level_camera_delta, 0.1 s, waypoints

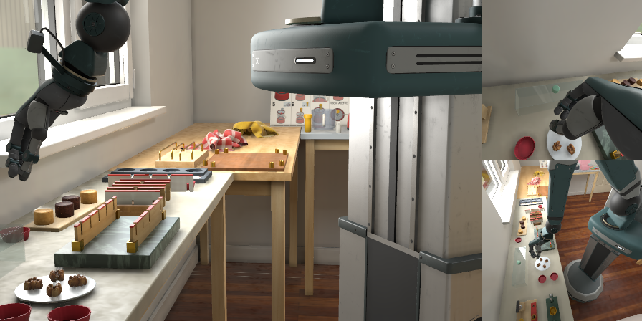R -317 153 905, -17 89 -43, -68 21 71, 12, tips 15 34 124, 21 60 125, 4 61 125. Base. Camera 356, 0 16 99, 100 1 0

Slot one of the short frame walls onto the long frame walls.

R490510540501510504499t499501500i500499500m500500500 B500500500
